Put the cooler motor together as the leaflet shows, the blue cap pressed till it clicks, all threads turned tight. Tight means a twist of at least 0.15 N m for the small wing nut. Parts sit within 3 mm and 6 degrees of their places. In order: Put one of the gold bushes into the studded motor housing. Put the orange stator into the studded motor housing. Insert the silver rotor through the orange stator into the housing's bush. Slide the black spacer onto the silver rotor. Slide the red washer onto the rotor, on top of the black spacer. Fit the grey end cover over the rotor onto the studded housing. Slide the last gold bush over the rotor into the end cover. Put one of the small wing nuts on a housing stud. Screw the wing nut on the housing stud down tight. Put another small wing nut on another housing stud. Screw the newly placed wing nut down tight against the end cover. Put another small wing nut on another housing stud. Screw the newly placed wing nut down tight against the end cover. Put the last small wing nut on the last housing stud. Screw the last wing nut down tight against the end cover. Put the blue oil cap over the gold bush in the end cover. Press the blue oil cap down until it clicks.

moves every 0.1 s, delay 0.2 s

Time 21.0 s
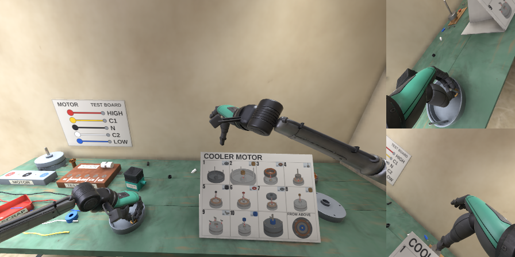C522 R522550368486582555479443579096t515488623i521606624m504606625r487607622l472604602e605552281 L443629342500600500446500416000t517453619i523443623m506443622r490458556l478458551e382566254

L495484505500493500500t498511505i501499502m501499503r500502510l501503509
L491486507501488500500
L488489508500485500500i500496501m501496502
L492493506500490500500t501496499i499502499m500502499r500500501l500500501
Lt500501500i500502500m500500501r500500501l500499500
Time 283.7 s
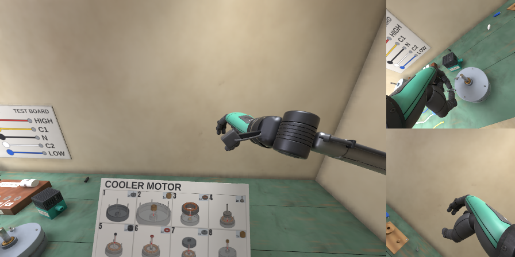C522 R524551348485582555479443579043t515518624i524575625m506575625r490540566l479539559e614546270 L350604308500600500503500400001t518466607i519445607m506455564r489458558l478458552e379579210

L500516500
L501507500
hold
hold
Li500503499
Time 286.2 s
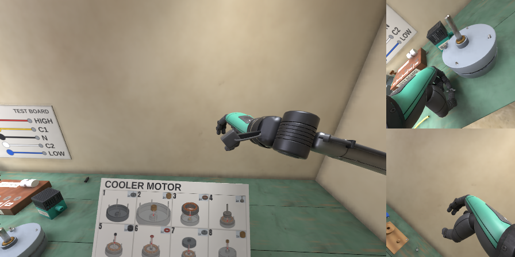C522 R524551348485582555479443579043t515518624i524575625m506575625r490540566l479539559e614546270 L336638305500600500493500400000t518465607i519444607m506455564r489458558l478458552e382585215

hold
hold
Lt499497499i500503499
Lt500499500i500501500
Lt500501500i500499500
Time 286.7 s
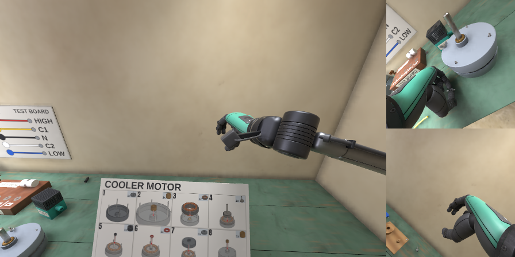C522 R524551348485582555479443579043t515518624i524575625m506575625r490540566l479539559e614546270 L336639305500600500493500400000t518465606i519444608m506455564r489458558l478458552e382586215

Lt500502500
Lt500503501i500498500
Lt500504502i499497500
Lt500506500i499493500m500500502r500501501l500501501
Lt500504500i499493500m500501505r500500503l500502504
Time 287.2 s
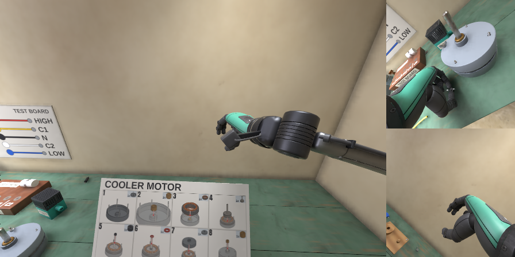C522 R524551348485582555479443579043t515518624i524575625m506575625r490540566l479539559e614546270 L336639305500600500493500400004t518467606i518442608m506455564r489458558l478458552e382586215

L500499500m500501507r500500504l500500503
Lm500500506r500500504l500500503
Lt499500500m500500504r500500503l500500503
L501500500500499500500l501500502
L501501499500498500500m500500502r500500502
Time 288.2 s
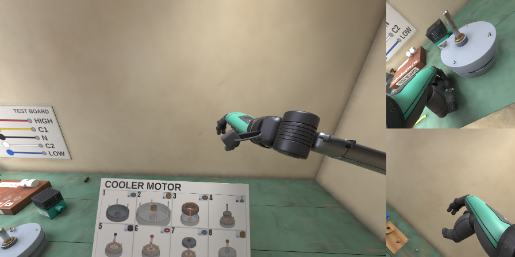C522 R524551348485582555479443579043t515518624i524575625m506575625r490540566l479539559e614546270 L336640305500600500496500400011t517472607i517435608m506456574r490458565l478460558e382586214

Lr500501501
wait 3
L500501500t500498500i500501501
Lt500495500i500505501
hold
L500501499i500505500
Lt500498500i500505500
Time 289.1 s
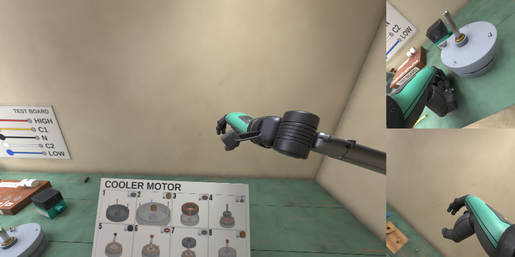C522 R524551348485582555479443579043t515518624i524575625m506575625r490540566l479539559e614546270 L336640305500600500497500400007t517469607i518438608m506456574r490460566l478461559e382586214

Li500505500
Lt500498500i500505500
Lt500500499i500501500
Lt501499498i501502498m500500499r500500499
Lt501498498i501503498m500500497r500500497l501500497
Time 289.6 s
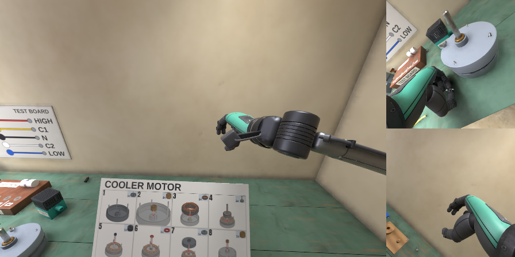C522 R524551348485582555479443579043t515518624i524575625m506575625r490540566l479539559e614546270 L336640305500600500497500400001t517466607i518443608m506456574r490460566l478461559e382586214

hold
L500500500t500497499i500503499m500500497r500500497
Lm500500497r500500497l501499498
Li500504499m500500497l501499498
Lt500497499m500500497r500500497l500499498
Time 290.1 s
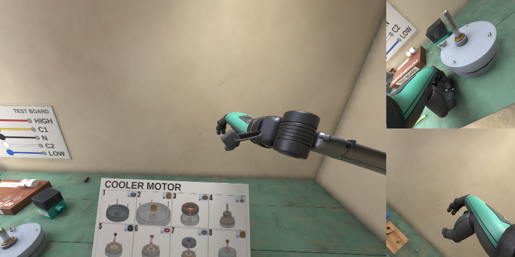C522 R524551348485582555479443579043t515518624i524575625m506575625r490540566l479539559e614546270 L336640305500600500496500400000t518465606i519444607m506456570r490460563l479461556e382586214

Lm500500497l500500498
L500499500
L500498500t500496499m500499498r500499498l500499498
L500493500
L500487500
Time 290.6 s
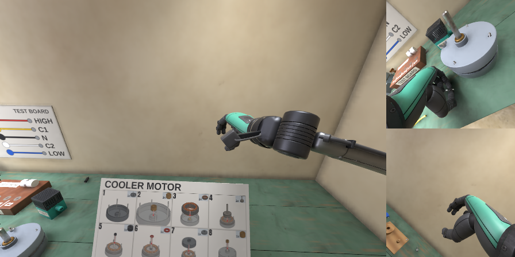C522 R524551348485582555479443579043t515518624i524575625m506575625r490540566l479539559e614546270 L336640305500600500496500400000t518465606i519444608m507456566r490460559l479460553e382586214

L500479500i501504498m500500499r500498499
L500472500
L500466501
L501464501
L507467502500503500500
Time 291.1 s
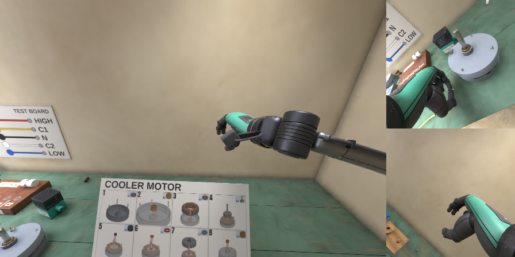C522 R524551348485582555479443579043t515518624i524575625m506575625r490540566l479539559e614546270 L336629305500600500496500400000t517465606i519444608m507455564r490458557l478459552e381584213

L514473504500506500500
L521482506499508500500
L525488508499510499500
L522493507500509499500
L515496505500506500500e498497500
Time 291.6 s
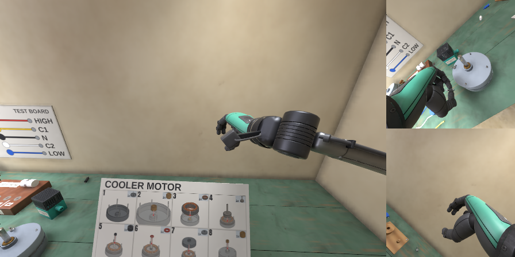C522 R524551348485582555479443579043t515518624i524575625m506575625r490540566l479539559e614546270 L343615307500600499487499401000t517465606i519444608m507455564r490457557l478459552e379580212

L508499503500503500500
hold
hold
hold
L503506499496500500500
L505512498493500501500
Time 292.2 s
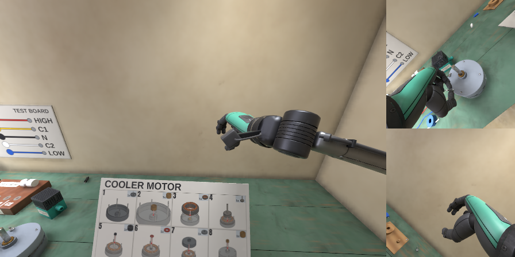C522 R524551348485582555479443579043t515518624i524575625m506575625r490540566l479539559e614546270 L349614308500600499479499402000t517465606i519444608m507455564r490457557l478459552e378579212

L505515498492500502500
L504514499493500502500
L502510500
L501507500
L500505499
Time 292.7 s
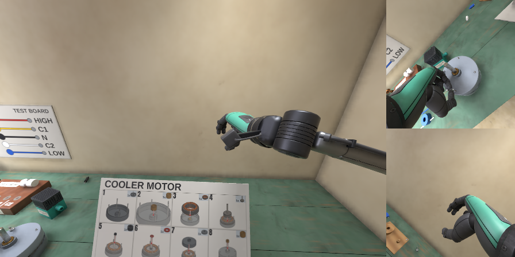C522 R524551348485582555479443579043t515518624i524575625m506575625r490540566l479539559e614546270 L351619307498599489479488403000t517465606i519444608m507455564r490457557l478459552e377576214

L500503499
hold
hold
L500500500
Lt501497499i501505497
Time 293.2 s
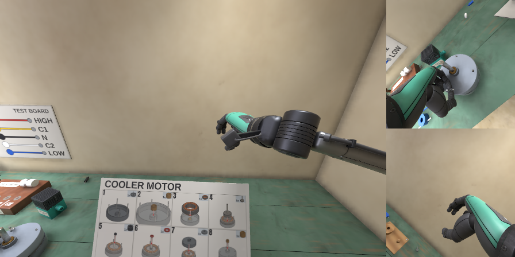C522 R524551348485582555479443579043t515518624i524575625m506575625r490540566l479539559e614546270 L351622307497599488480488403000t517465606i519444608m507455564r490457557l478459552e377577214

hold
L500500500
L500501500
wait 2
L501501500
hold
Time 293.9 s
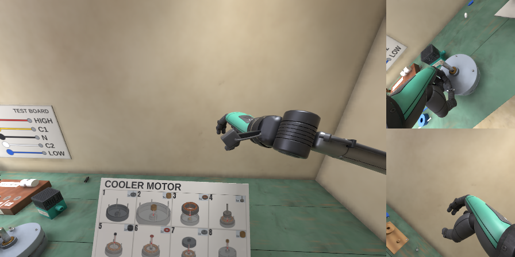C522 R524551348485582555479443579043t515518624i524575625m506575625r490540566l479539559e614546270 L351622308497599488480488403000t518465606i519445608m507455564r490457557l478459552e377577214

L500501499
hold
hold
L499501501
L500500501
L501499501
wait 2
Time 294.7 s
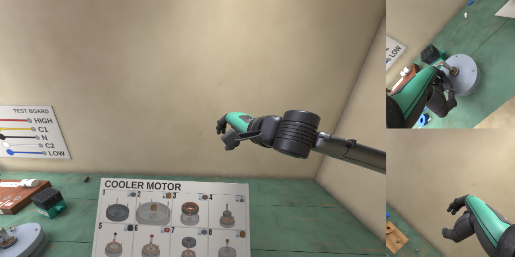C522 R524551348485582555479443579043t515518624i524575625m506575625r490540566l479539559e614546270 L351622308497599488480488403001t518466606i519445608m507455564r490457557l478459552e377577214

hold
L500500499
L500500497
hold
L500500498
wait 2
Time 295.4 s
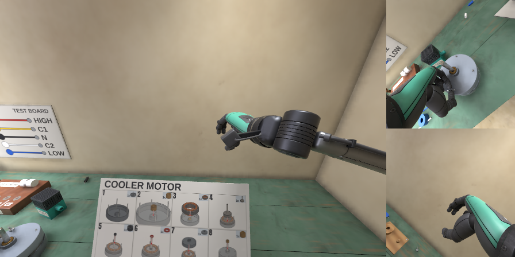C522 R524551348485582555479443579043t515518624i524575625m506575625r490540566l479539559e614546270 L351622307497599488480488403000t517465607i519444608m507455564r490457557l478459552e377577213

Lt500498500i500503499
Lt500501500i500501500
Li500499500
Lt500502500i500498500
Lt500503500i500498500
Lt500504501i500497500
Lt500506501i499492500m500501504r500500502l500501502
Lt500503500i499492500m500500506r500500504l500500503
Li499496500m500500506r500500504l500501504
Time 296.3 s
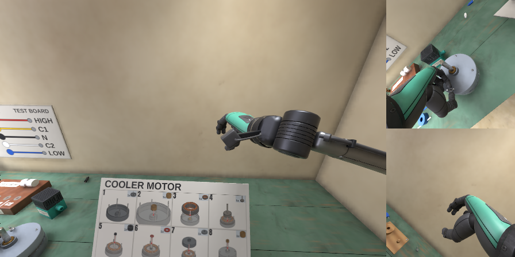C522 R524551348485582555479443579043t515518624i524575625m506575625r490540566l479539559e614546270 L351622307497599488479488403006t518469607i519440608m507455564r490457557l478459552e377577213

Lt500500499m500500505r500502505l500500503
Lm500501504
Lr500502503l500500502
Lr500500502
Lr500500502
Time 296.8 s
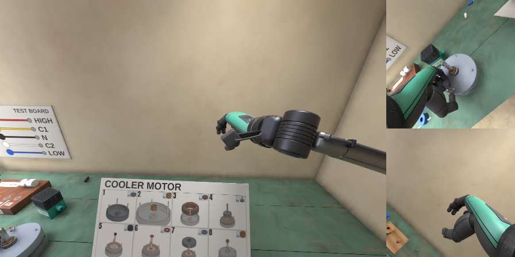C522 R524551348485582555479443579043t515518624i524575625m506575625r490540566l479539559e614546270 L351622307497599488480488403011t518471606i518435608m507457573r490460564l478459557e377577213

Lm500500501l501501502
L500496500
L500491500
L500481500
L500470500
L500463500
L501461500
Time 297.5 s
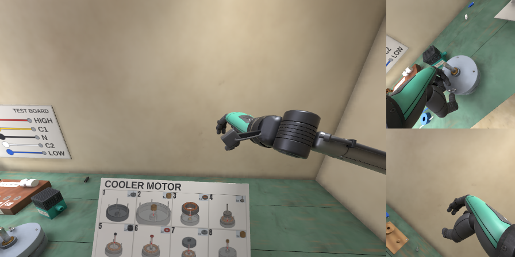C522 R524551348485582555479443579043t515518624i524575625m506575625r490540566l479539559e614546270 L351618307497599488480488403011t518471606i518435608m507457574r490460566l479461559e377576213

L501467500
L500477500
L500487500
hold
hold
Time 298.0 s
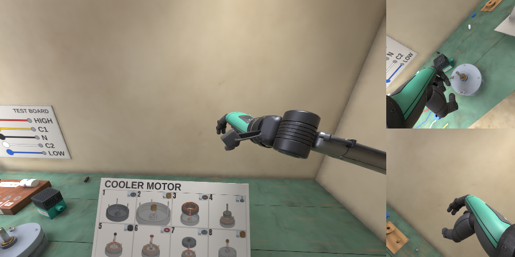C522 R524551348485582555479443579043t515518624i524575625m506575625r490540566l479539559e614546270 L351600307497599488479488403011t518471606i518435608m507457574r490460566l479461559e374571215

hold
Lt504498501i499497502m500500501
Lt525486502i499483509m499501515r500501505l500500501
Lt542468495i500450506m497471545r498493532l499500516
Lt542452482i506436493m497419543r494453553l493479540
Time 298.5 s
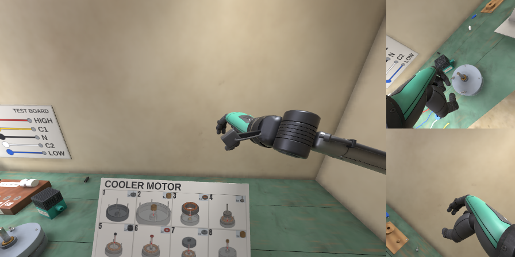C522 R524551348485582555479443579043t515518624i524575625m506575625r490540566l479539559e614546270 L351599307497599488479488403010t521470607i517433610m506457576r490460566l479461560e374570215

Lt521446470i508450485m499399512r490408533l482436536
Lt498455471i508476486m501426485r493410500l481421508
Lt488472480i505491492r500448481l486445488
Lt494491492i503497497m500493495r502484488l497483491
Lt495502505i502506506m500525514r502506504l499498498
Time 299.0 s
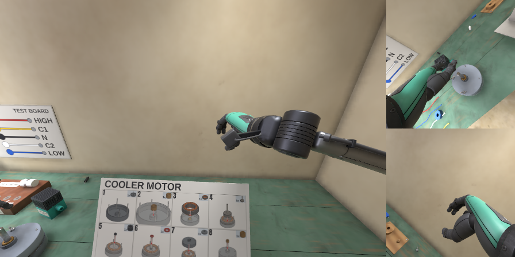C522 R524551348485582555479443579043t515518624i524575625m506575625r490540566l479539559e614546270 L351599307497599488479488403029t565402577i525363603m504356610r481369610l460391597e374570215

Lt493512515i502516513m500580512r503554517l503522512
Lt484518518i503520515m501602472r506594491l513563505
Lt477519515i502521513m501573444r507584451l518576472
Lt482513507m501527451r503543444l513550451
Lt489506503i499508504
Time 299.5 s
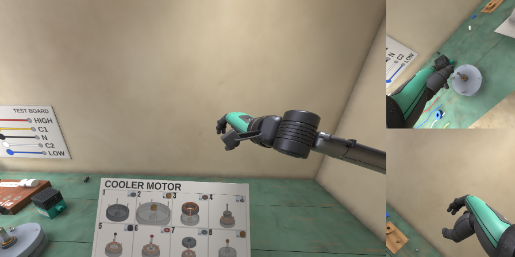C522 R524551348485582555479443579043t515518624i524575625m506575625r490540566l479539559e614546270 L351599307497599488479488403000t547412591i529379615m505451603r489442610l469431603e374570215

Lt497502500m500500493
Lt500502500m500499495r500499494l501499496
L500499497500499500500t500502499i500501500
L499499492502496500500t500501500m500499498
L497500482504490500500
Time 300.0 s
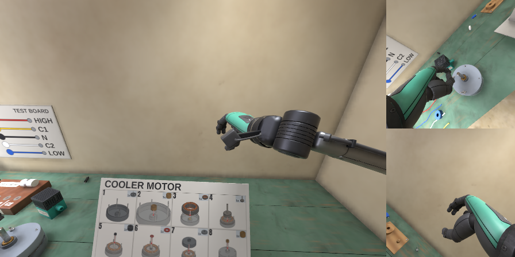C522 R524551348485582555479443579043t515518624i524575625m506575625r490540566l479539559e614546270 L351599307497599488480488403000t533421595i528390621m505460565r490463561l478462555e374570215

L495501471506483500500
L494504466507480499500e523531470
L495510469506482499500
L496517479504488500500
L498525490502494500500
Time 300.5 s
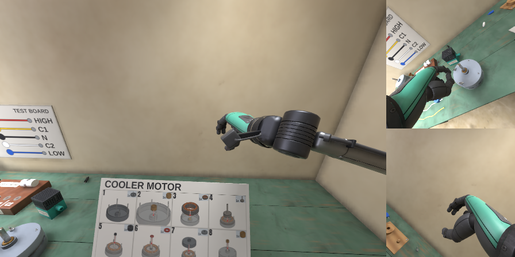C522 R524551348485582555479443579043t515518624i524575625m506575625r490540566l479539559e614546270 L349601295500600498505498400000t533422595i529390621m505460564r490463559l478462555e382583205

L500525497500498500500
L500518500
L500510500
hold
hold
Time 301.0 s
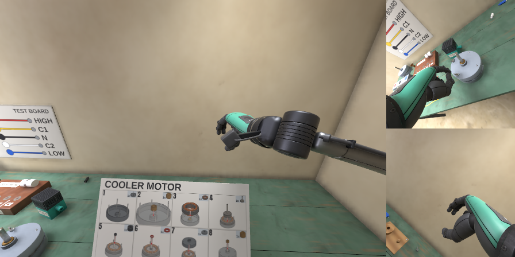C522 R524551348485582555479443579043t515518624i524575625m506575625r490540566l479539559e614546270 L348611291501600500514500401000t533422595i529390621m505460564r490463559l478462555e389590199

hold
L502506508
L503512515
L502515511
L501515504
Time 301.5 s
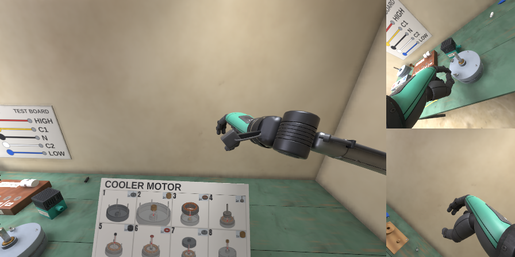C522 R524551348485582555479443579043t515518624i524575625m506575625r490540566l479539559e614546270 L348614293501600500513500401000t533422595i529390621m505460564r490463559l478462555e389591199

L507510500
L513502499500499501500
L514499494
L511500489500500500500
L504500486
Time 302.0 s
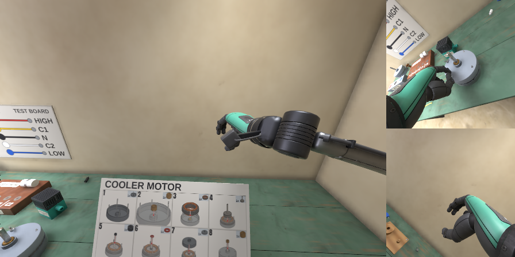C522 R524551348485582555479443579043t515518624i524575625m506575625r490540566l479539559e614546270 L352619294500600500514500401000t533422595i529390621m505460564r490463559l478462555e391592199

L497500486
L491499488
L488498492
L491493496
L495488501i497503502
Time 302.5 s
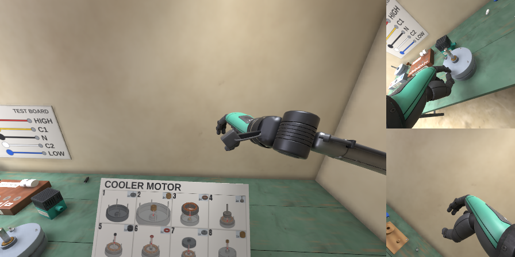C522 R524551348485582555479443579043t515518624i524575625m506575625r490540566l479539559e614546270 L352619288500600500514500401000t533422595i531388620m505460564r490463559l478462555e394594195

L495490514i497501501
L494497525
L496507520i500499499
L500512508i501499499
L508509500
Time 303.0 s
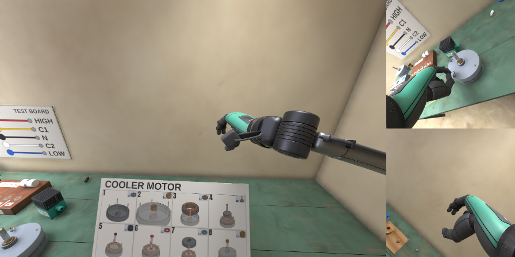C522 R524551348485582555479443579043t515518624i524575625m506575625r490540566l479539559e614546270 L349616294500600500514500401000t533422595i528391622m505460564r490463559l478462555e390591199

L514503498
L514499494
L511499490
L505500486
L498500484i502503501
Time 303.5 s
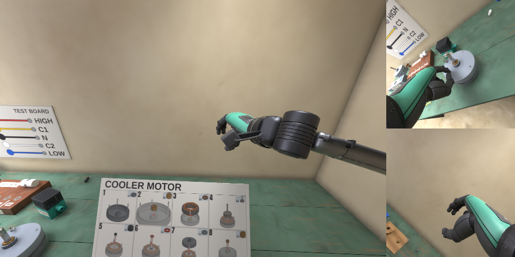C522 R524551348485582555479443579043t515518624i524575625m506575625r490540566l479539559e615546270 L353619293500600500514500401000t533422595i528388620m505460564r490463559l478462555e392593198

L491500487
L488499492i500504502
L490493496
L495488501i497504502
L495490514i497503502e487491509
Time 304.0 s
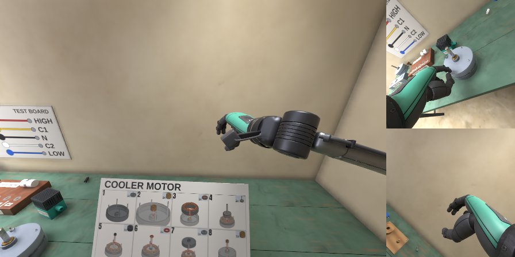C522 R524551348485582555479443579043t515518624i524575625m506575625r490540566l479539559e614546270 L351618287500600500514500401000t533422595i532389621m505460564r490463559l478462555e394593195

L494496525i498500500
L496506520i499499499
L500512508i500498499
L508509501
L513502498
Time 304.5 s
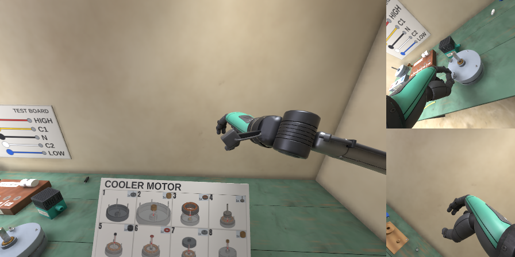C522 R524551348485582555479443579043t515518624i524575625m506575625r490540566l479539559e615546270 L349617295500600500514500401000t533422595i528391622m505460564r490463559l478462555e389590199

L514500494
L512500489
L505500486
L498500485
L491500487i501504501
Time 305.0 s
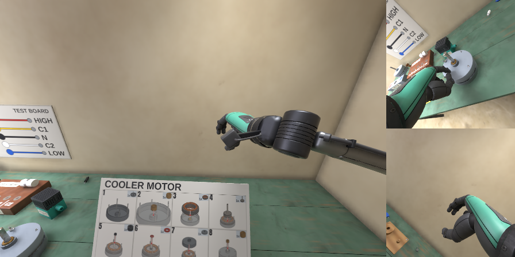C522 R524551348485582555479443579043t515518624i524575625m506575625r490540566l479539559e614546270 L354619292500600500514500401000t533422595i528387620m505460564r490463559l478462555e392592196

L487498491
L490493496i499505502
L495488499i497504502
L499490500i497502501
Li498500500
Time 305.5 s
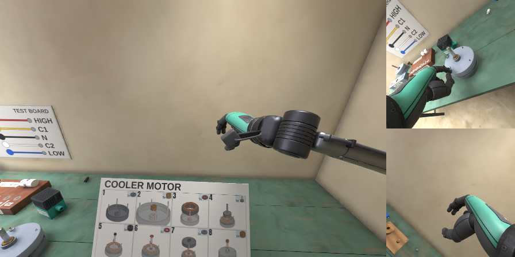C522 R524551348485582555479443579043t515518624i524575625m506575625r490540566l479539559e614546270 L350617287500600500513500401000t533422595i531392622m505460564r490463559l478462555e393592194

L500499500i500498499
hold
L500500502
L497500515i500499500
L495501526
L496506520
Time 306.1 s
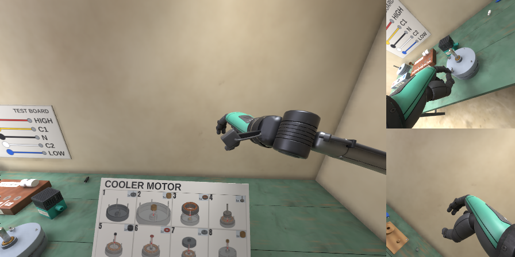C522 R524551348485582555479443579043t515518624i524575625m506575625r490540566l479539559e614546270 L350615288500600500514500401000t533422595i529391621m505460564r490463559l478462555e392591195

L500512507
L507509500
L513503498
L514500494
L512500490
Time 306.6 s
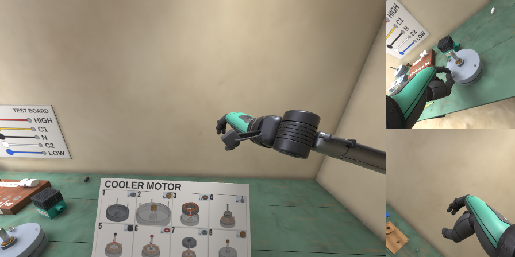C522 R524551348485582555479443579043t515518624i524575625m506575625r490540566l479539559e615546270 L350619295500600500514500401000t533422595i529390621m505460564r490463559l478462555e389591199

L505499486
L498499484i501503501
L491500487i501504501
L487499492
L490493496i499505502
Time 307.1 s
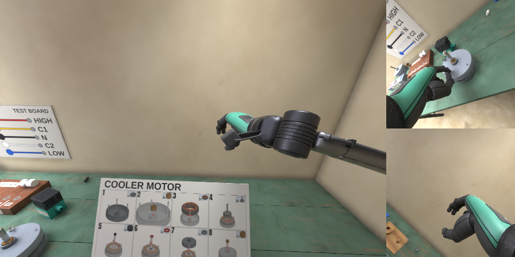C522 R524551348485582555479443579043t515518624i524575625m506575625r490540566l479539559e614546270 L353619289500600500514500401000t533422595i530387620m505460564r490463559l478462555e393593194

L495488501i497504502
L496490514i497502501
L495497525i498499500
L496506520i500498499
L500512508
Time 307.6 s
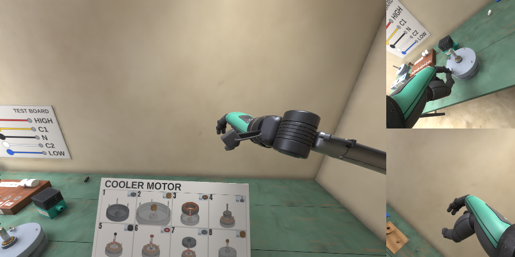C522 R524551348485582555479443579043t515518624i524575625m506575625r490540566l479539559e614546270 L349615290500600500514500401000t533422595i529393622m505460564r490463559l478462555e391591196

L507509501
L513502498
L514500494
L512500489
L505500486
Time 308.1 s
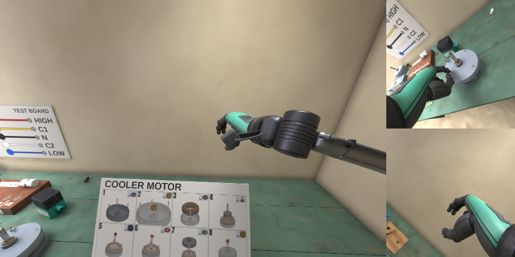C522 R524551348485582555479443579043t515518624i524575625m506575625r490540566l479539559e615546270 L351619295500600500514500401000t533422595i528390621m505460564r490463559l478462555e390591199

L498499485e504498490
L491500487i500504502
L487499491
L490493496i498505502
L495487502
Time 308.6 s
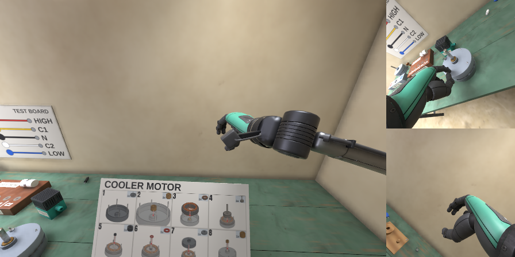C522 R524551348485582555479443579043t515518624i524575625m506575625r490540566l479539559e614546270 L352619288500600500514500401000t533422595i530388620m505460564r490463559l478462555e393592194

L496490515i497502501
L494497525i498499500
L496507519i500498499
L500512508
L507509501i501498499
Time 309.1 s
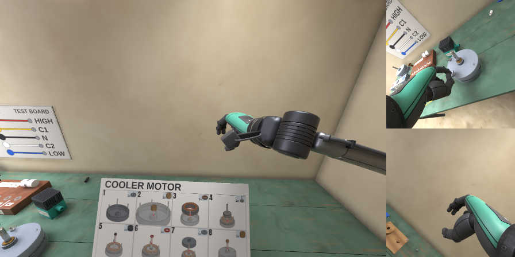C522 R524551348485582555479443579043t515518624i524575625m506575625r490540566l479539559e614546270 L349616293500600500514500401000t533422595i528393622m505460564r490463559l478462555e389589198

L513502498
L514500494
L512500490
L505500486
L498499484i500504502
